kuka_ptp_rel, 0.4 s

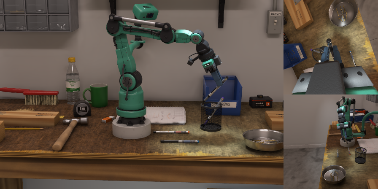R joints 16 -15 97 13 66 -4, 317 -51 1093, 45 9 -89, -20 -96 -20, 11. Camera 167 -1687 1456, -7 97 -24, 100 7 -1

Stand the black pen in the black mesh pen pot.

PTP_REL {A1 -10.57, A2 -9.41, A3 -6.27, A4 -1.62, A5 -11.51, A6 -3.27}
GRIP(0.4)
